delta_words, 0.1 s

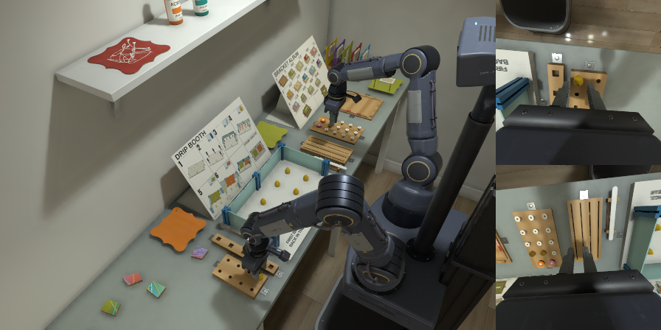R 298 965 1245, 0 100 0, -55 0 -84, 16. L -28 1051 613, 0 100 0, -55 0 -84, 34. Base. Camera 1097, -4 69 72, 100 6 0

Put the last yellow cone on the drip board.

L down 16 tipaway 0 B500500500
